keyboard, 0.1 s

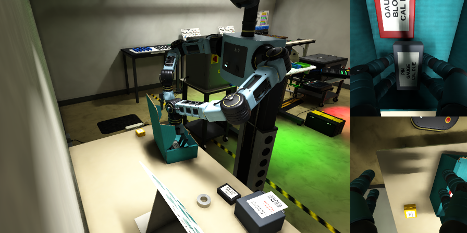R -45 573 1192, 0 100 0, 43 0 -90, 105, tips 19 -61 131, 19 61 131, -19 61 131, -19 -61 131. L -1 639 920, 1 100 0, 94 -1 33, 35, tips 19 25 130, 19 -26 131, -19 -26 130, -19 25 130. Base. Camera 689, 0 46 89, 100 1 0

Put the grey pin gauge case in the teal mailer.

L> f5 x15
